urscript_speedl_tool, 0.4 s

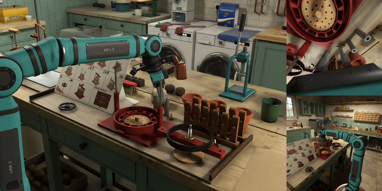R 77 525 1219, 26 97 2, -11 0 99, 34. Camera 660, 0 39 92, 100 0 0

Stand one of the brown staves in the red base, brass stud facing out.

speedl(in_tool([-0.158, -0.059, -0.015, 0.45, -0.40, 1.05]), a=5)
rq_move(175)
